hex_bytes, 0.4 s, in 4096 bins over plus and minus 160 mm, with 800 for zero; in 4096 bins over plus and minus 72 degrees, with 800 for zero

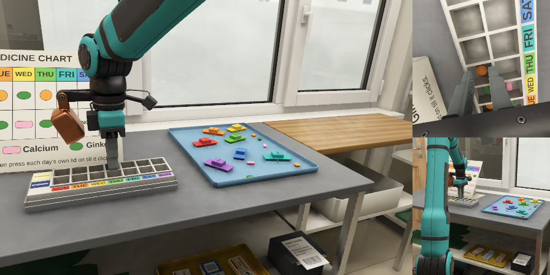R -194 279 598, 0 100 0, 38 0 -92, 21. Camera 331, 2 34 94, 100 -5 0

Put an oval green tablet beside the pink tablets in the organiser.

8E97B676D800800800C8F
